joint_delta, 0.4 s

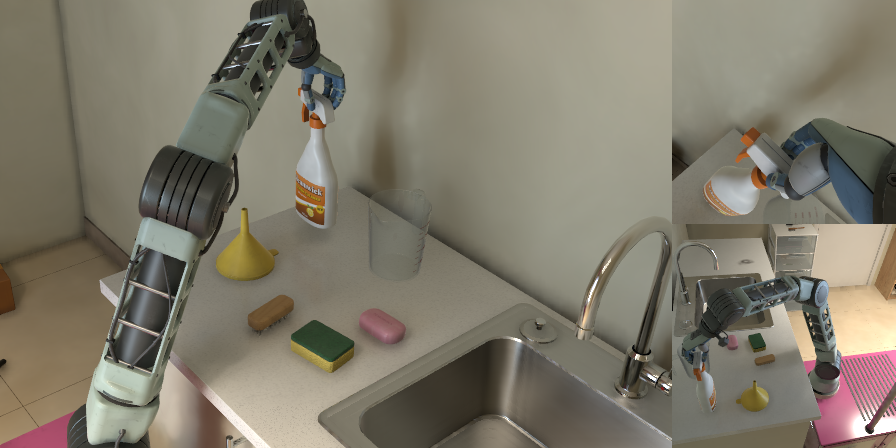R joints 25 16 65 69 -36 72 36, 847 136 295, 0 1 -100, 100 1 0, 18, tips 13 23 104, 18 54 105, 4 54 105, -11 53 102, -23 50 92. Camera -154 -1073 989, 56 64 -52, 77 -64 4

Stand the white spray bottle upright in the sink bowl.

R723381535572696445350485t502534483i499481492m500492497r501494498l500500500
